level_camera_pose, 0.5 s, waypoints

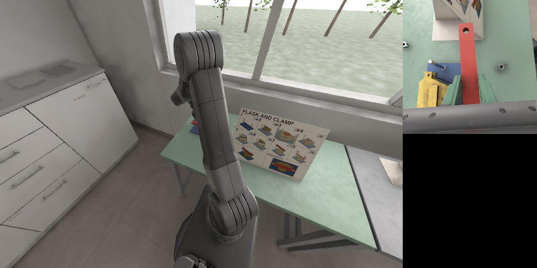R 40 545 591, 46 87 -18, -35 -1 -94, 28. Base. Camera 1563, 0 73 68, 100 0 0
R510636398546587482465499406028 B500500500

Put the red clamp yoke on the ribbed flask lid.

R509641424545586478457500410000
